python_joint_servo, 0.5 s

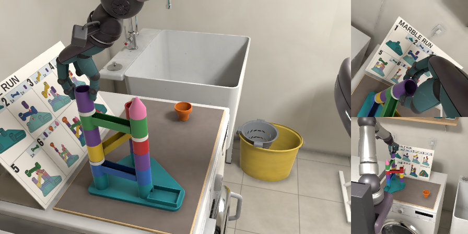R joints -21 43 -17 83 -5 20 26, 688 84 1147, 0 0 -100, 98 -17 0, 28, tips 15 23 124, 24 65 125, 6 66 125, -10 43 56, -22 41 51. Torso joints 878. Base. Camera 376 647 1505, 16 -81 -57, -98 -18 -2
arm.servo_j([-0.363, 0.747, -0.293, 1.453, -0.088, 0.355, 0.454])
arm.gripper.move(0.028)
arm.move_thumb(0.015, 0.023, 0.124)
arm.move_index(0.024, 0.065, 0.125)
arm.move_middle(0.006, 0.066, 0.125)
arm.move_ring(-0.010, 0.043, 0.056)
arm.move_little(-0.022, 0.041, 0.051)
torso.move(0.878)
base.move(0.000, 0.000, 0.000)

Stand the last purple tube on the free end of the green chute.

arm.servo_j([-0.363, 0.728, -0.291, 1.452, -0.090, 0.377, 0.449])
arm.gripper.move(0.066)
arm.move_thumb(0.015, 0.003, 0.124)
arm.move_index(0.024, 0.090, 0.125)
arm.move_middle(0.006, 0.090, 0.125)
arm.move_ring(-0.010, 0.041, 0.060)
arm.move_little(-0.022, 0.040, 0.054)
